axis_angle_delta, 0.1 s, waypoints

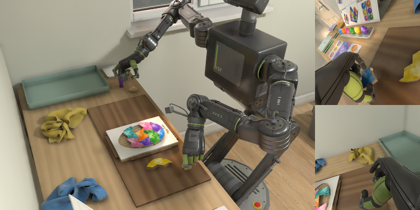R 396 -339 141, 44 65 -61, 83 -56 0, 31, tips 16 15 107, 16 78 107, 6 44 74, -10 40 66, -21 39 59. L 433 189 65, 0 0 -100, -69 -73 0, 25, tips 16 -19 107, 17 -73 108, 6 -44 65, -10 -41 58, -21 -41 52. Base. Camera 1010 867 953, -45 -68 -58, -84 55 0

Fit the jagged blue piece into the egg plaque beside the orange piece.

right position: 0.0 0.0 -0.1; rotation: -0.76 0.55 0.33 0.4; gripper: 3.0; thumb: 0.0 0.0 0.0; index: 0.0 0.0 0.0; middle: 0.0 0.0 -0.1; ring: 0.0 0.0 -0.1; little: -0.1 0.1 -0.1
left position: 0.4 -4.1 1.2; rotation: 0.01 0.03 -1.00 17.2; gripper: 1.0; thumb: 0.0 -0.3 -0.1; index: 0.1 0.5 -0.1; middle: 0.0 0.0 0.0; ring: 0.0 0.0 0.0; little: 0.1 0.1 0.0
base: 0.0 0.0 0.0
